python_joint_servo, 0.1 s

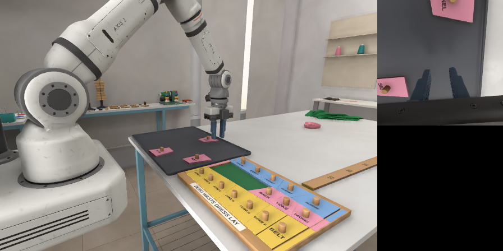R joints -9 40 101 0 39 105, 602 90 65, 0 0 -100, 100 -10 0, 30. Torso joints 488. Base. Camera 54 -505 318, 54 80 -25, 83 -56 0
arm.servo_j([-0.163, 0.696, 1.759, 0.007, 0.687, 1.825])
arm.gripper.move(0.030)
torso.move(0.488)
base.move(0.000, 0.000, 0.000)

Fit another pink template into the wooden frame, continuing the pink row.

arm.servo_j([-0.242, 0.748, 1.654, 0.012, 0.737, 1.900])
